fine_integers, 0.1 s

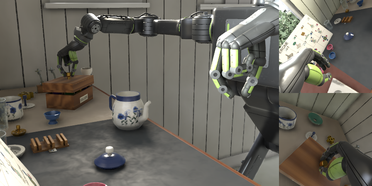R 432 -597 124, 1 4 -100, 66 -75 -2, 12, tips 16 31 124, 24 58 125, 6 58 125, -10 43 56, -22 41 51. L 524 275 232, 0 0 -100, -76 65 0, 13, tips 15 -33 125, 24 -60 125, 6 -61 126, -10 -40 66, -21 -39 60. Base. Camera 982 597 363, -59 -77 -25, -79 61 -1
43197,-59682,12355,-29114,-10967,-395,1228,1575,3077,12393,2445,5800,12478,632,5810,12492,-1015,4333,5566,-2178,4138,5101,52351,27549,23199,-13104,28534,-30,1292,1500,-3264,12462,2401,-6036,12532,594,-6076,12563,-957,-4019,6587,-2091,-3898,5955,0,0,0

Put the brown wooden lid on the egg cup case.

43240,-59635,11696,-29118,-10960,-426,0,1744,4989,11754,2227,4853,12109,556,4939,12098,-1029,4364,5536,-2131,4110,5141,52317,27538,23230,-13106,28534,-50,1300,1521,-3243,12453,2417,-6077,12541,593,-6082,12560,-961,-4010,6579,-2065,-3902,5967,1,-12,1
